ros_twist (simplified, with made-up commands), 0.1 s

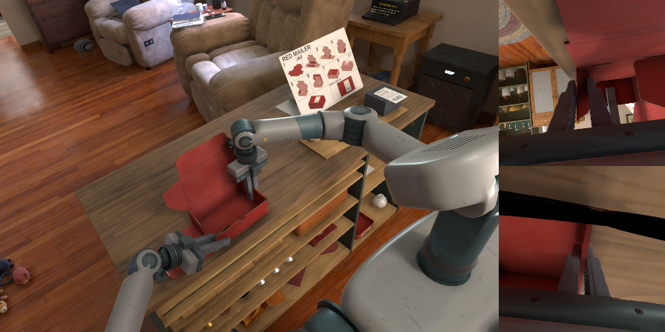R 658 -22 37, 0 0 -100, 13 -99 0, 8. L 564 148 31, 12 -88 -45, 99 13 0, 18. Base. Camera -35 337 863, 66 -35 -66, -54 -83 -10

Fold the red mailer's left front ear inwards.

right_twist: {linear: {x: 0.000, y: 0.000, z: 0.000}, angular: {x: 0.00, y: 0.00, z: 0.00}}
right_gripper: {position: 0.004}
left_twist: {linear: {x: 0.000, y: 0.000, z: 0.000}, angular: {x: 0.00, y: 0.00, z: 0.00}}
left_gripper: {position: 0.016}
cmd_vel: {linear: {x: 0.000, y: 0.000}, angular: {z: 0.00}}
